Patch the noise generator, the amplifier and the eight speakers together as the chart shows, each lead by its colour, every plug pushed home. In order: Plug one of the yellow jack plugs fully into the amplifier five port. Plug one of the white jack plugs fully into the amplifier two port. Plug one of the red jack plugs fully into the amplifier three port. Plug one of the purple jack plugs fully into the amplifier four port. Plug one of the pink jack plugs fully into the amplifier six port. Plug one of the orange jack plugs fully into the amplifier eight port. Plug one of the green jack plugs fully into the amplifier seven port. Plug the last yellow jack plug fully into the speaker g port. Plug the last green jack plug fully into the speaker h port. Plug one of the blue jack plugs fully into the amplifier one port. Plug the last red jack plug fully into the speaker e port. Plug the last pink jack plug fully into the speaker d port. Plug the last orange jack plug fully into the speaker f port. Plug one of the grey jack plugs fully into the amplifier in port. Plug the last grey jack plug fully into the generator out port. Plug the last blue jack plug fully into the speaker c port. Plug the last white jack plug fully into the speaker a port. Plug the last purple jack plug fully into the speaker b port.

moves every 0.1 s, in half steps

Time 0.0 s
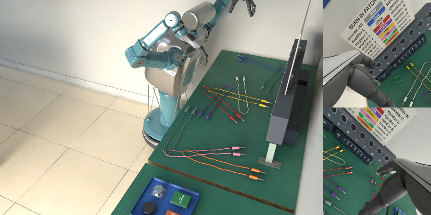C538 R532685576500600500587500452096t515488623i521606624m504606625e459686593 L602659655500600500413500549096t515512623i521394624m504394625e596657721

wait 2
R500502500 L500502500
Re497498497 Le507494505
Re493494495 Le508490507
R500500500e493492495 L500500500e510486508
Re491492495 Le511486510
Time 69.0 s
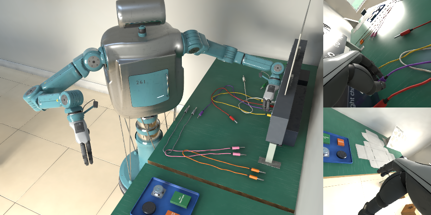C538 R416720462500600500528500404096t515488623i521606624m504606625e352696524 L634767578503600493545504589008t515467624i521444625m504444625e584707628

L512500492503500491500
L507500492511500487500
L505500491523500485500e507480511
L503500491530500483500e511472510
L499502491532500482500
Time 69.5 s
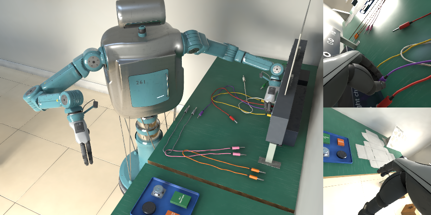C538 R416720462500600500528500404096t515488623i521606624m504606625e352696524 L636767576514599507545487588008t515466624i520444625m505444625e585704629

L499502491528500483500
L500500496517500489500
hold
hold
L500500500502500501500t501484495i500510496m500505498
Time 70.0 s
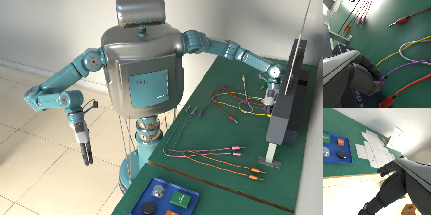C538 R416720462500600500528500404096t515488623i521606624m504606625e352696524 L636767576522596520544472586007t515466624i520444625m505444625e586701630

Lt500495499i500504499m500502499
Lt500501500i500499500m500499500
L497502501498500499500t500501500m500498500
L494502504493502495500t500501500i500498500m500497500
L489502507486504491500t500502500i500498500m500496500
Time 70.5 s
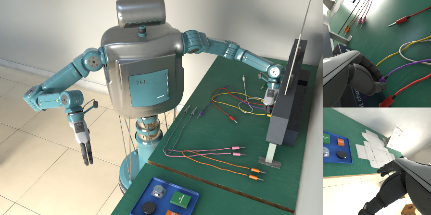C538 R416720462500600500528500404096t515488623i521606624m504606625e352696524 L636767576523596518544473586011t515469625i520442625m505444625e585702631

L483504511477504487500t500503499i500497500m500495500
L478504513472504483500m500495501
L477504515471504481500t501500500m500495501
L479504516469504480500t500499500i500499500m500496501
L479504516469502480500i501498500m500498500
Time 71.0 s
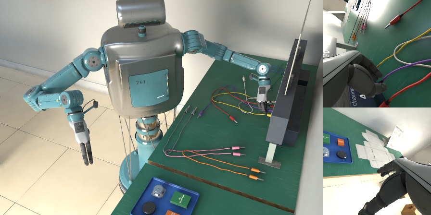C538 R416720462500600500528500404096t515488623i521606624m504606625e352696524 L631767578537593494544488589017t515471624i520439625m505438625e570710641

L482506515471502481500
L484504513475500482500
L488504510480500486500i500499500
L492502505
L497500501496500499500
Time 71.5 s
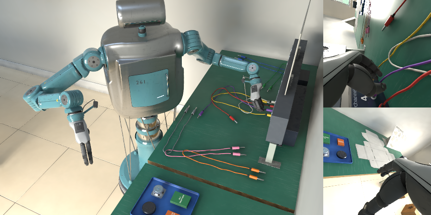C538 R416720462500600500528500404096t515488623i521606624m504606625e352696524 L628768581549584476544500590018t515470624i521437625m505437625e555717644

hold
hold
hold
Lt500496500i501503500m499504500
hold
Li500503500m500504500
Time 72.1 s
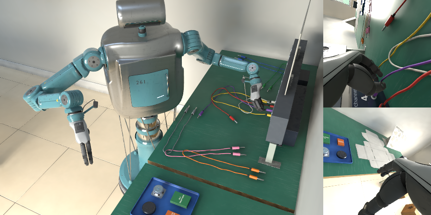C538 R416720462500600500528500404096t515488623i521606624m504606625e352696524 L628768581549584476543500590012t515467624i521440625m504440625e555717644

Lt500497500i500504500m500505500
Lt500497500
Lt500497500i500504500m500505500
Lt500497500i500504500m500505500
Lt500497500i500504500m500505500
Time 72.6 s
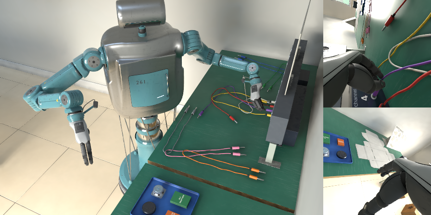C538 R416720462500600500528500404096t515488623i521606624m504606625e352696524 L628768581549584476543500590003t515463624i521445625m504447625e555717644

Lt500496500i500504500m500505500
Lt500496500i500504500m500505500
Lt500495500i500505500m500505500
Lt500494499i500505499m500500499
Lt500497499i500505499m500502499
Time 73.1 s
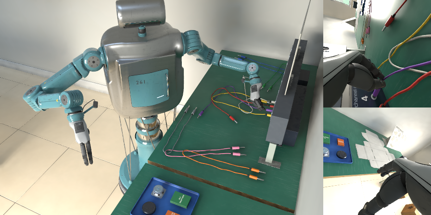C538 R416720462500600500528500404096t515488623i521606624m504606625e352696524 L628768581549584476544500590000t516463626i522448626m504450626e555717644

Lt501479492i498513495m501509496
Lt504463482i497524488m502515493
Lt507451470i496531481m502518489
L508502496
L517502494i497532481
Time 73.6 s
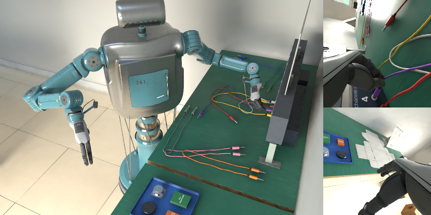C538 R416720462500600500528500404096t515488623i521606624m504606625e352696524 L628768580549584476544500590000t516461625i521448626m504455624e556717644

L527502491
L536502490
L540502489m501513492
L547502488
L551502485
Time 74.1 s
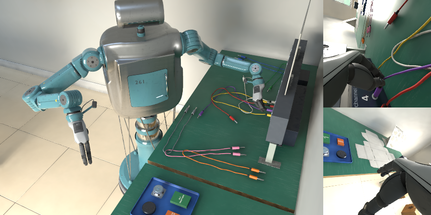C538 R415720462500600500528500404096t515488623i521606624m504606625e352696524 L630768578547585476544501590000t516460625i522448626m505456623e560717642

hold
hold
Lt504458473i496530482
hold
hold
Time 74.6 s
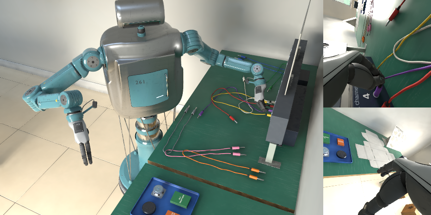C538 R416720462500600500528500404096t515488623i521606624m504606625e352696524 L632768577547585476544501590000t518456624i522450626m505454624e561717641

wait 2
L518502498499498497500t503462477i496528484m501512493
L504500501500500500500t500479489i498513492m500500497
L502502501500500500500t498505499i500492500m499485502
Lt497517501i500484501m500482501
Lt497519501i500483500m500482502
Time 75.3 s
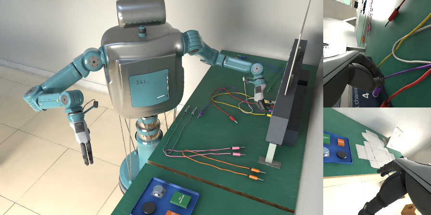C538 R416720462500600500528500404096t515488623i521606624m504606625e352696524 L632768578547585476544501590001t518459623i522444625m504443625e561717641

Lt496520501i499487499
Li499496499m500496500
L497498501t499502500i500501500
L493484502t500497501
L487470506t501495500
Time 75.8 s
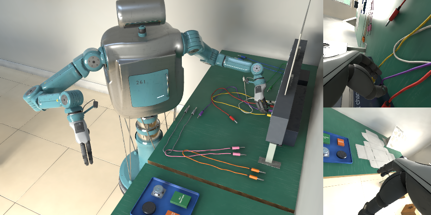C538 R416720462500600500528500404096t515488623i521606624m504606625e352696524 L632767578547585476544501590028t514476624i521433625m504433625e560717642

L479460509t501497500
L474456514
L461454520
L451456522
L454464521
